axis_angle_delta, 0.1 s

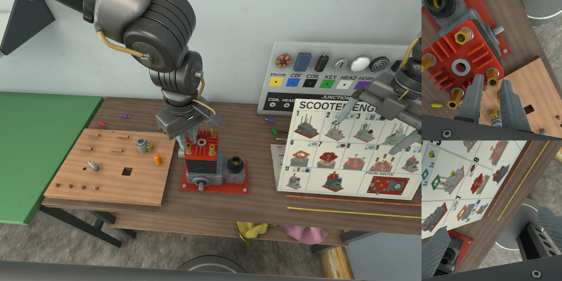R 429 -341 266, 0 0 -100, -76 -65 0, 110. L 430 77 202, 0 0 -100, -68 73 0, 21. Base. Camera 126 3 606, 61 3 -79, 5 -100 0

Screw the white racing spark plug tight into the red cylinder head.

right position: -0.1 0.0 0.0; rotation: -0.12 -0.99 0.00 0.1
left position: 0.1 2.8 1.9; rotation: 0.00 0.00 1.00 8.5; gripper: 3.3
base: 0.0 0.0 0.0
